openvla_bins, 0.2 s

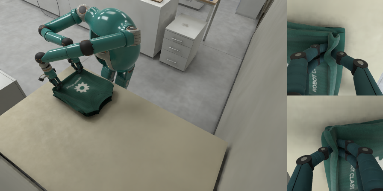R -496 -188 1418, 6 70 71, 86 32 -40, 3, tips 0 -11 145, 12 9 146, -12 10 146. L -610 -65 1306, 7 71 70, -85 -32 41, 2, tips 0 -1 143, 12 -20 146, -12 -21 145. Base. Camera 1098, 9 -64 -76

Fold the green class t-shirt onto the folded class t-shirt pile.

125 127 129 128 128 128 0 128 105 140 128 150 136 128 150 136 127 127 128 129 125 128 0 128 153 141 128 111 134 128 112 133 128 128 128
